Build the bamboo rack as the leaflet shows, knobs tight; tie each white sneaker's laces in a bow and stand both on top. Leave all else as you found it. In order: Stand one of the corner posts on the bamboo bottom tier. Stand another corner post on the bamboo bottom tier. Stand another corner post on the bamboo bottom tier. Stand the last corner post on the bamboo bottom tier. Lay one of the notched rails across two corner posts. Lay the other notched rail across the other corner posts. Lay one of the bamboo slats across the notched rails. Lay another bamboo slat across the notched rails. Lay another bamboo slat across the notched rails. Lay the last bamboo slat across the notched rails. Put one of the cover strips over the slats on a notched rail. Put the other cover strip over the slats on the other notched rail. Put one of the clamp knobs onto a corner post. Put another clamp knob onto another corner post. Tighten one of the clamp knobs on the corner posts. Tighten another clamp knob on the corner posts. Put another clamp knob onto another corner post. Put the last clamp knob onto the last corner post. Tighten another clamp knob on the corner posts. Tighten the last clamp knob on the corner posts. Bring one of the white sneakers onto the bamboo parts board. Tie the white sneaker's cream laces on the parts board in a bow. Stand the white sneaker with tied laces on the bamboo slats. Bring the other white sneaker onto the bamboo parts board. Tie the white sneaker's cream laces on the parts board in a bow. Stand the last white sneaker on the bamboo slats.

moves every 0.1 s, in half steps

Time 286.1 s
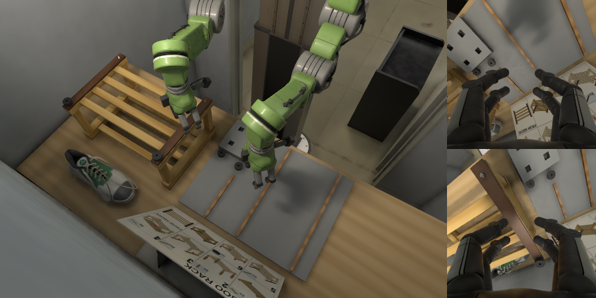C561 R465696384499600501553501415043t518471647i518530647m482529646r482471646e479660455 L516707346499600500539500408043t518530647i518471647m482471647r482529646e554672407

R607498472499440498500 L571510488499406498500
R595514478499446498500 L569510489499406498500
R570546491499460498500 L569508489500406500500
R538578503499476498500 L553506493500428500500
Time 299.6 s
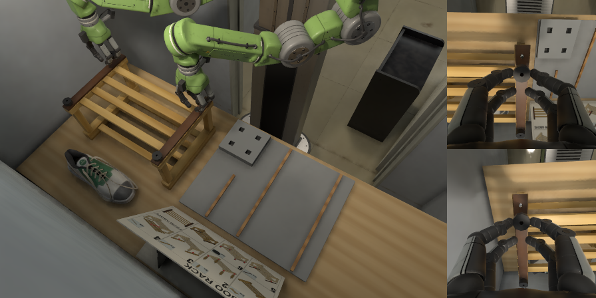C561 R389698455500600500583500445025t518480647i518521647m482514645r482485645e460656476 L468699403500600500584499445025t518520647i518479647m482484645r482514645e539659421

R505498504t500502500m500501501r500498501 L504498503
R510502515i500497500 L512502514
R516506526 L519506524501500502500
R517512525498500501500m500501500 L520512526
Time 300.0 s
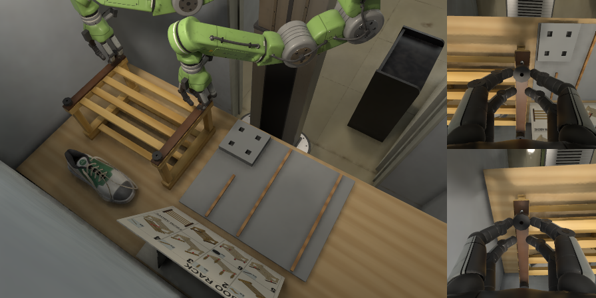C561 R390700458500600500583500445025t518480647i518521647m482515646r482484646e462657477 L470699406500600500584500445025t518520647i518479647m482484645r482514645e542660422

R514514518t500502499i500497499 L515514517
R508516507 L509516509e508502503
R501512502 L504514503e505498502
R500508500 L500508500e503500501
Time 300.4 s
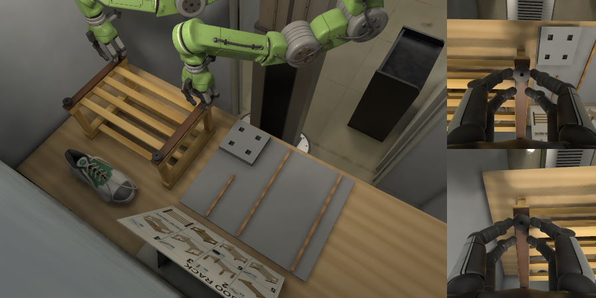C561 R391703459500600500583500445025t518480647i518521647m482516646r482484646e464659478 L472703407500600500584500445025t518520647i518479647m482484645r482514645e544661423

L502504499
hold
Rt500501500r500499500
Rt500503499i500495498m500498499r500501499 Lt500494498i499508498m500502499r500498499
Rt500506498i500490497m500494498r500506498 L503500501i499508498
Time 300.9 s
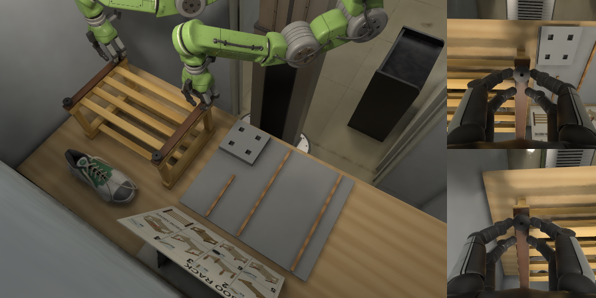C561 R391703459500600500583500445025t518480647i518521647m482516646r482483646e464660478 L472703407500600500584500445025t518520647i518479647m482484645r482514645e544662423

R503500501500504500500m500493498r500507498 L503500501500504500500t500493498i499510497m500504499r500496499
R499498503500526500500t500507498i500488497m500493498r500507498 L500500504500528500500t500494498i499509497m500502499r500498499
R497498506500556500500i500489497m500496499 L497500506500556500500i499509497r500499500
R495498512500586500500t500506499i500491498m500499500r500501500 L494500510500586500500
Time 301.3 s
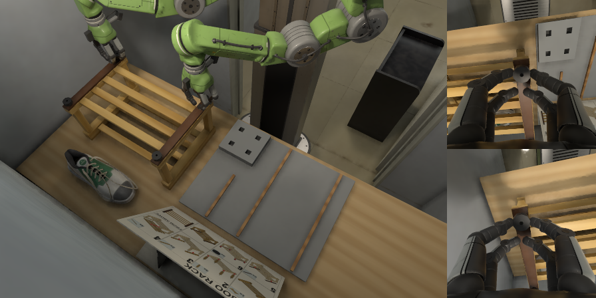C561 R391703460500600500575500434024t518480647i518520647m482509644r482490644e463661478 L471703408500600500575500434025t518520646i518479646m482487644r482511644e544661423

R494500514500606500500t500505499i500493498m500503501r500497501e492512502 L494500514500606500500t500493498i499510497m500501500r500499500e498492501
R498500517500614500500t501504499i500494499m500505502r500495502e495508503 L496498518500614500500t500492497i499512496m500502499r500497499e500490504
R502500517500616500500t501503499i500495499e500504504 L498500519500616500500t500491497i499513496m500504499r500495498e500496504
R505500518500616500500t500502499i500496499m500504501r500496501e505504504 L503500519500616500500t500490496i499515495m500505498r500495498e503502505
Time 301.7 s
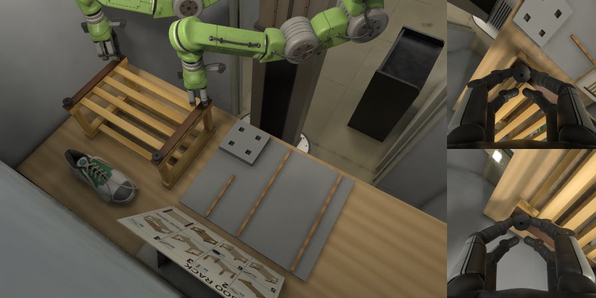C561 R389703463500600500509500400024t518480647i518521647m482511645r482488645e462662478 L470703411500600500510500400024t518520646i518480646m482489643r482509643e543659424

R507500519500618500500e507502505 L507498519500618500500t500489496i499516494r500496498e507504505
R511500517500618500500i500497499m500503500r500497500e512502505 L511500517500618500500i499516495m500503499r500497499e510504506
R515500512500618500500e514500506 L514500513500618500500t500490497i499515495m500501500r500499500e512504505
R517498511500618500500t500504498i500494498m500498499r500502499e515504503 L517498511500618500500i499514495e513506504
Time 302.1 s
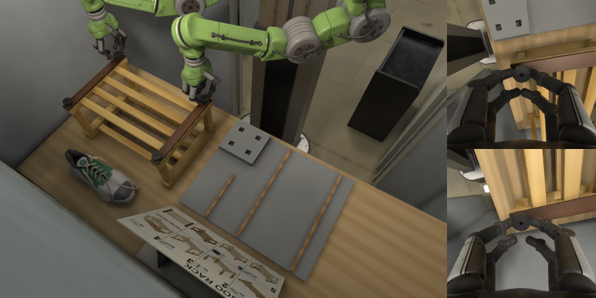C561 R391703466500600500423500436025t518480647i518521647m482515646r482484646e464663480 L471703415500600500423500436024t518520646i518480646m482492642r482506642e545659425

R518500509500616500500t501507498i500490497m500494498r500506498e515506503 L518500509500616500500t500491497i499514496m500499500r500501500e515506503
R520500503500618500500t501509497i500487496m500491497r500509497e515504503 L521500505500616500500i499512496r500501500e517504502
R521498501500612500500t500511497i500485495m500490497r500510497e514504502 L521500502500616500500t500492498i499511497m500498501r500502501e517502502
R515498499500588500500t500510497i500486495m500494498r500506498 L521500498500618500500i499511497e514500502
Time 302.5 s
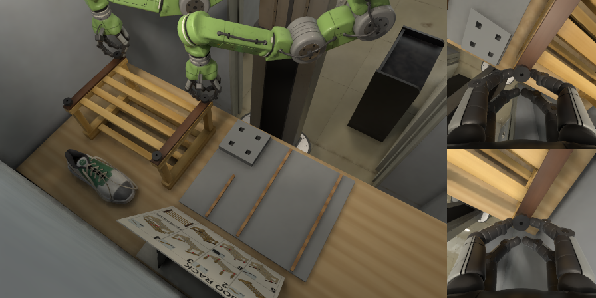C561 R395703467500600500401500514023t518480646i518520646m482507643r482492643e467664480 L475703416499600500401499515024t518520646i518480646m482491643r482507642e549660426

R510500497500558500500t500508497i500488496m500499500r500501500 L520500494499618498500i499512496e512502501
R506498499500528500500t500506498i500491497m500503501r500497501 L518500491499618498500i499511497e509506500
Rt500505499i500493498m500505502r500495502 L514500488501616497500t500493497i499510497m500498500r500502500e509504500
Rt500504499i500495499m500505502r500495502 L512500485502614499500t500494498i499509498m500497501r500503501e506494499
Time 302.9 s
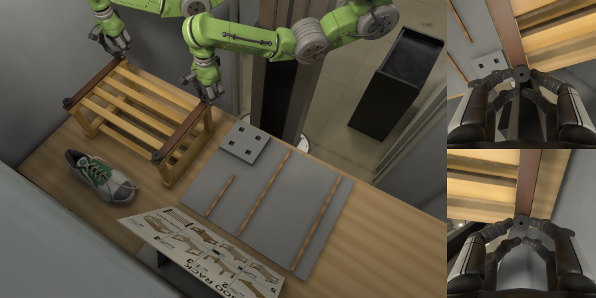C561 R396703467500600500408500540024t518480647i518520646m482509644r482491644e467665480 L478703414500600500446500584024t518520647i518480647m482489644r482508643e551661426

Rt500503499i500496499m500505502r500495502 L511500486500606500500t500495498i499508498m500497501r500503501e506492499
Rm500504501r500496501 L507500492500568500500t500493498i499510497m500501500r500500501e504496498
Rt500503499i500497499r500497501 Lt500491497i499513496m500503499r500497499
Ri500496499 L504500500500504500500i499513495r500496498
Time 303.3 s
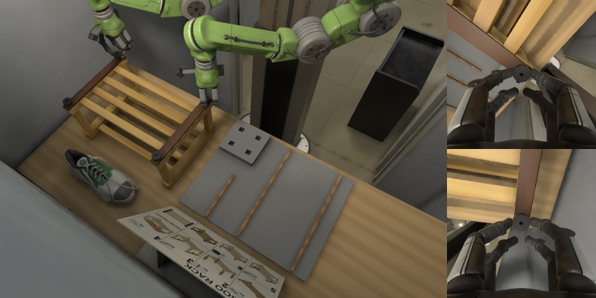C561 R396703467500600500408500540025t518480647i518520647m482514646r482486646e467665480 L478703412500600501494499600024t519520646i518480647m482489644r482510644e552660425

Rt500505498i500493498m500498499r500502499 Li499512496r500498499
Rt500504499i500494498 L503500501t500494498i499509497m500500499
Rt500501500i500498500m500499500r500501500 Lt500498499i500503499m500499500r500501500
Rt500499500i500501500m500502501r500498501 Lt500501500i500499500r500502501
Rt500498500i500502500m500503501r500497501 Lt500501500i500499500m500498501r500503501
Rt500498500i500502500m500504500r500496500 Lt500502500i500498500m500497501r500503501
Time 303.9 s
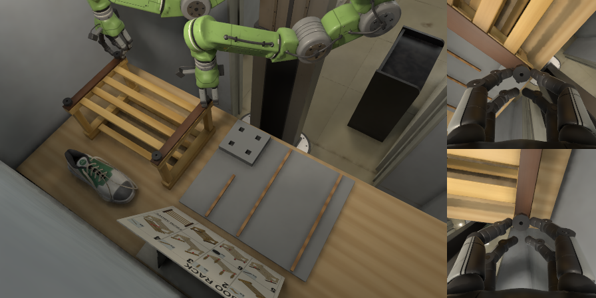C561 R396703467500600500408500540026t518479647i518521647m482513646r482486646e467665480 L478703412500600501494499600027t519521646i518478647m482489643r482509643e552660425

Rt500497500i500503500m500504500r500496500 Lt500503500i500498500m500496500r500503500
Rt500495500i500506500m500508500r500492500 Lt500506500i500495500m500491501r500509501
Rt500495500i500506500m500511501r500490501 Lt500506500i500495500m500488502r500514502
Ri500504500 Lt500504500m500489502r500514502
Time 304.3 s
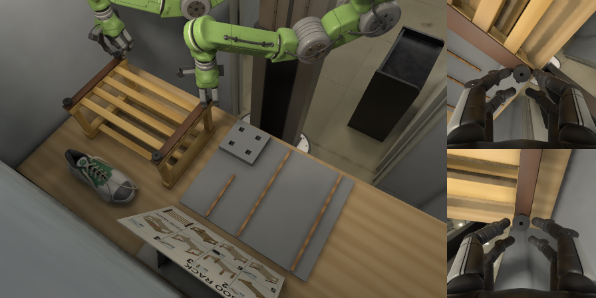C561 R396703467500600500408500540035t518474647i518525647m482520646r482479646e467665480 L479703412500600501494499600035t519526646i518475647m482483644r482515644e552660425

Rr500495501 Lm500492502r500510502
R503498501500496500500m500503500r500497500 L504498503500496500500m500495501
R498498501500474500500 L503500505500474500500
R495498503500446500500m500501500 L500500509498446501500
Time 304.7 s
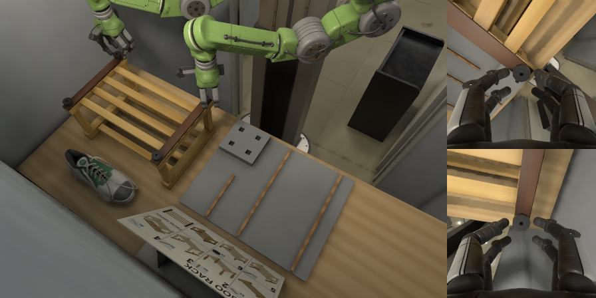C561 R395703467500600500406500533040t518472647i518528647m482527646r482472647e467664480 L479703412500600501487499599040t519528646i518472647m482473646r482527647e552660425

R490500503500416500500 L497498513498416501500r500501500
R488500502498394501500 L495498516500394500500
R487498497499384503500 L491498514501384502500e487510500
R487498493501384502500e500488500 L488500511501382502500e489498501
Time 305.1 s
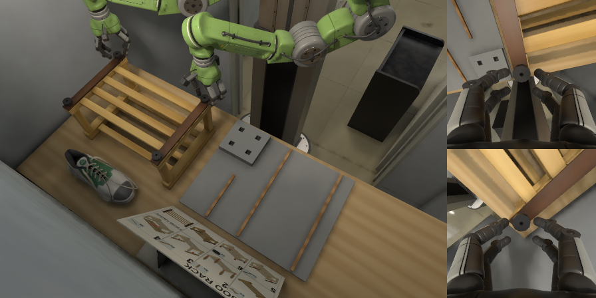C561 R392703467500600500407500463040t518472647i518528647m482528646r482472647e466661480 L477703415500600500425500566040t519528646i518472647m482473646r482528647e550664426

R490498489501384502500e487492496 L487500509500384500500
R492498488500382500500e487492496 L488500506500384500500
R493496486500382500500e488496495 L487498500501382502500e486498498
R496496484500384500500e493498495 L485498497501382502500
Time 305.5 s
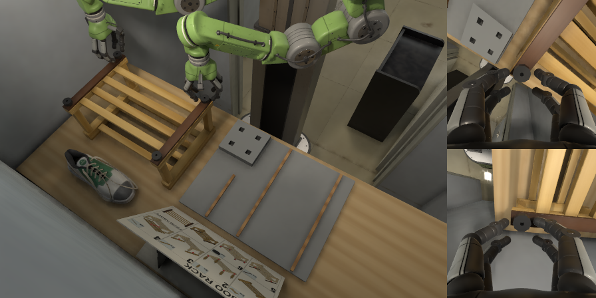C561 R390703465500600500467500406040t518472647i518528647m482528646r482472647e463659479 L473703416500600500401500487040t519528646i518472647m482473646r482528647e546664425

R502496483498384501500e495498496 L487498493500384500500e485490497
R508500485500384500500e501500497 L491500491500384500500
R508498485501384502500e503500496 L492498488499384503500e489492497
R513500486500382500500e505506497 L495500487499382503500e494494497
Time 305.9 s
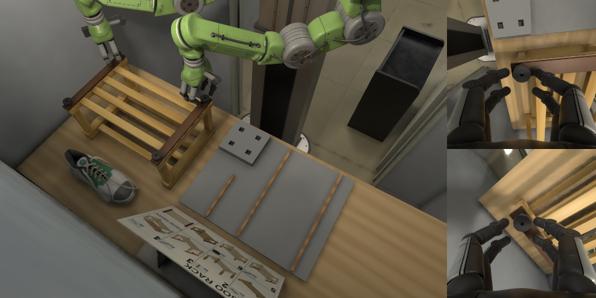C561 R390703461500600500549500413040t518472647i518528647m482528646r482472647e463659478 L470703414500600500444500417040t519528646i518472647m482473646r482528647e543664425

R514496488498382501500e508502498 L498498483501382502500e495492496
R518500491500382500500e512504501 L500500482500382500500e495500494
R517496494501384502500e512504501 L504498482500384500500e497500495
R519498497500384500500e514506502 L510498484500384500500e503502496
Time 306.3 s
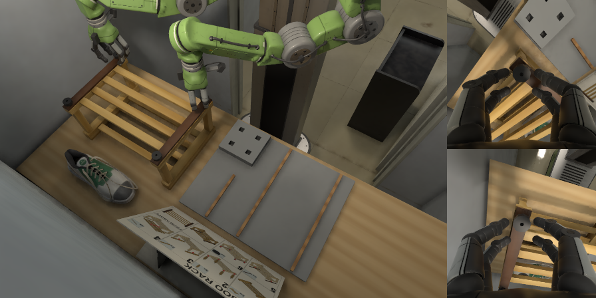C561 R392703459500600500595500470040t518472647i518528647m482528646r482472647e465660478 L470703410500600500516500401040t519528646i518472647m482473646r482528647e542663424

R521498501500384500500e513504504 L513498486500384500500e508502498
R521498505500382500500e515506503 L515500490498382501500e511500499
R519498510500384500500e513508504 L519500493498384501500e513500500
R516498514500384500500e512506505 L520498494501384502500e516500501
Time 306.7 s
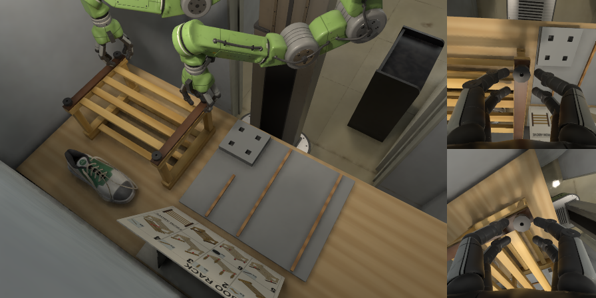C561 R396703460500600500579500561040t518472647i518528647m482528646r482472647e468661479 L472703407500600500590500456040t519528646i518472647m482473646r482528647e544663423

R514498513500382500500e512502505 L519498497501382502500e516500501
R510500515500384500500e509500504 L519498502500382500500e515502503
R506500517500386500500e507498505 L521500505500384500500e515504503
R504498516500394500500e504498503 L518500509500390500500e513510504
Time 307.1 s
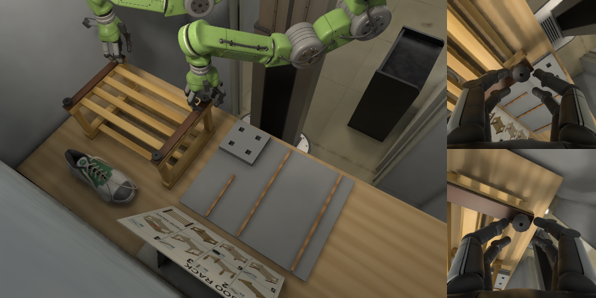C561 R398703463500600500507500600040t518472647i518528647m482528646r482472647e470661480 L476703407500600500592500540040t519528646i518472647m482473646r482528647e548663424

R503498510500432500500e501500502 L513500507500416500500e508508503
R502498504500474500500 L509500504500446500500
L505498502500474500500
R503498501
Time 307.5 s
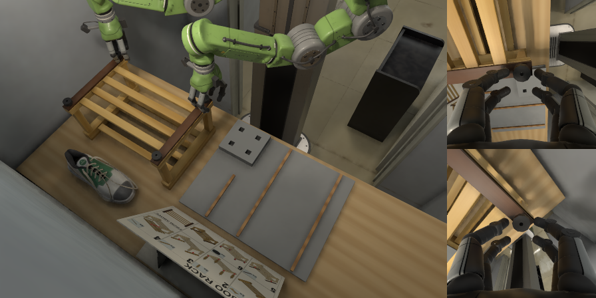C561 R398703464500600500477500597040t518472647i518528647m482528646r482472647e470661480 L477703408500600500566500575040t519528646i518472647m482473646r482528647e549665424

hold
hold
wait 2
R504498500
R507498501
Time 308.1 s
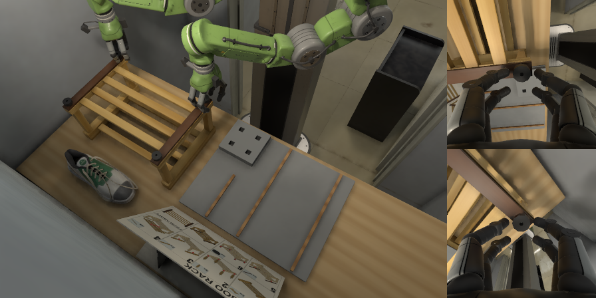C561 R398703464500600500477500597040t518472647i518528647m482528646r482472647e470661480 L477703408500600500566500575040t519528646i518472647m482473646r482528647e549665424

hold
R504498500
hold
hold
Rt500506500i500494500m500495500r500505500 Lt500495500i500506500m500504500r500495500
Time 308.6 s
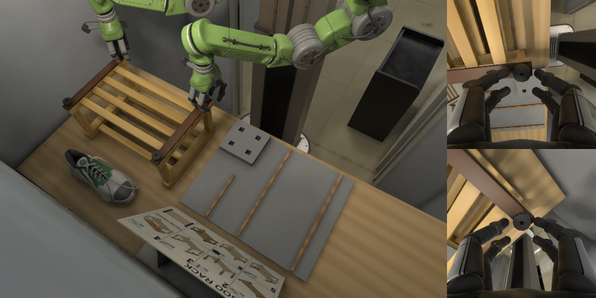C561 R398703464500600500477500597040t518472647i518528647m482528646r482472647e471661480 L477703408500600500566500575040t519528646i518472647m482473646r482528647e549665424

Rm500490500r500510500 Lt500490500m500509500
Rt500506500i500494500m500495500r500505500 Lt500495500m500504500r500495500
Rt500506500i500494500m500495500r500505500 Lt500495500i500506500m500504500r500495500
Rt500504499i500494498m500497499r500504499 Lt499500500m500504500r500495500
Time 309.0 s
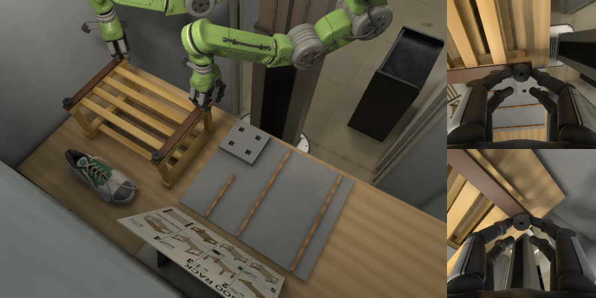C561 R398703464500600500477500597027t518480647i518522647m482520646r482480647e471661480 L477703408500600500566500575027t519521647i518478647m482479646r482521647e549665424

Rt500510496i500485494m500486495r500514495 Lt500496499i500506498m500505499r500495499
Rt500516492i500475489m500478490r500522490 Lt500486494i500521491m500519492r500481492
Lt500477490i500532484m500529485r500471485
R504496498500512500500t501516494i500476491m500489496r500511496 L503498501500512500500t500479491i500530486m500523489r500477489
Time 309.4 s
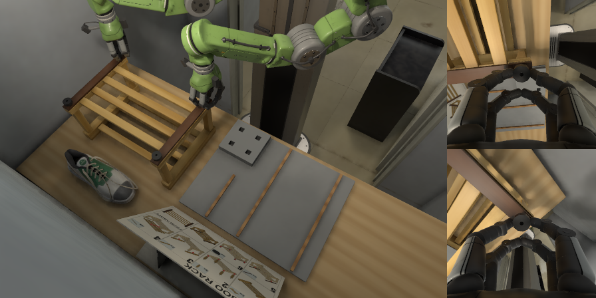C561 R398703464501600500478500597023t518481646i518520646m482506640r482494641e471661480 L477703408500600500566500575022t519519646i518480646m482495640r482506640e549665424

R504496495501538502500t501515495i500477491m500493498r500507498 L499498498500538500500t500480492i500528488m500512495r500489495
R503496492501568502500i500477492 L495498496500568500500t500483494i500525490m500508498r500492498
R500496487498594501500t500513495i500480493m500495498r500505498 L492498493500594500500t500486495i500522492m500505499r500495499
R497496486500610500500t500511496i500483494m500498499r500502499e488504495 L487498493501610502500t500488496i500519493m500503499r500497499e495490498
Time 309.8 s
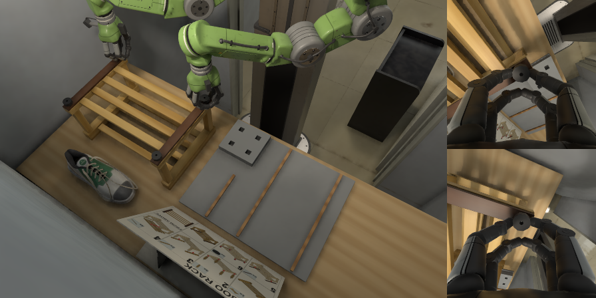C561 R398703461500600500531500595023t519481646i518520646m482506642r482494642e470664480 L475703407500600500595500530023t519518646i518480646m482494642r482506642e548662424

R494498485500616500500t500510497i500486496m500501501r500499501 L485498497501616502500t500490497i500516495m500499500r500501500e490480498
R492498488500618500500t500508497i500488496m500502501r500498501 L485498501500618500500t500493497i500512496m500496501r500503501e488480499
R491498491500616500500t500507498i500489497m500503502r500497502 L488498506500618500500t500494498i500510497m500495502r500505502e487490500
R487498493500616500500t500506498i500491497m500504501r500496501e487512496 L487498509500618500500t500495498i500508497m500494502r500506502e489494501
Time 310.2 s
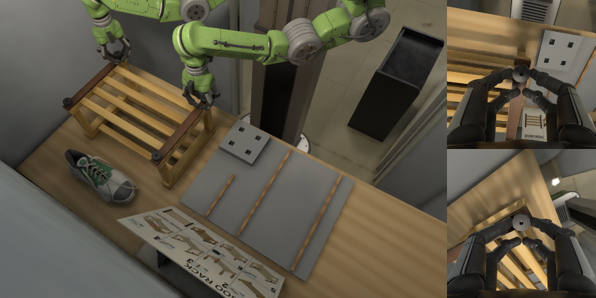C561 R396703459500600500592500539024t519480647i518521647m482509643r482491643e466667478 L472703407500600500585500447024t519519646i518479647m482490643r482510643e545659423

R487498496500618500500i500492497m500504501r500496501e492498497 L489498513500618500500i500508498e489496501
R487498500500618500500t500505498i501493498m500504501r500496501e493492499 L492498515500616500500t500494498i500510497m500499500r500501500e492498502
R487498505500618500500i501492498m500502501r500498501 L496498518500616500500t500491497i500513496m500504499r500496499e497500504
R487498509500616500500t500509497i501489496m500498499r500503499e487506497 L500498518500616500500t500489496i500516494m500507497r500493497e500500504
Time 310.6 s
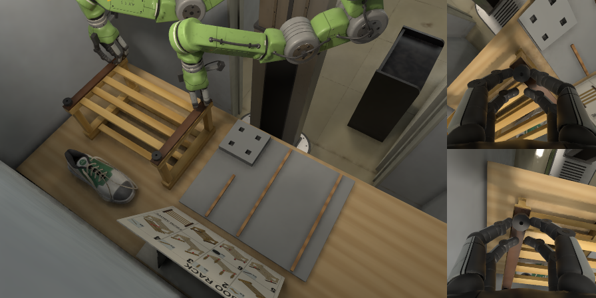C561 R392703459500600500590500456025t518480646i518521647m482512644r482487644e463666477 L470703410500600500516500401024t519519646i518480647m482490644r482511644e544659424

R490498512500618500500t500511496i501485495m500494497r500507497e491500500 L503498519500618500500m500506498e502502504
R494498514500616500500m500493497e496494500 L507498519500618500500t500490497i500515495m500503499r500498499e505504504
R495498516500618500500i501485495m500496499e496494502 L511498517500618500500t500491497i500513496m500499501r500501501e507502505
R498498519500618500500t500510497i501486495m500499500r500501500e496494502 L515498515500616500500t500492497i500512496m500498501r500502501e509500504
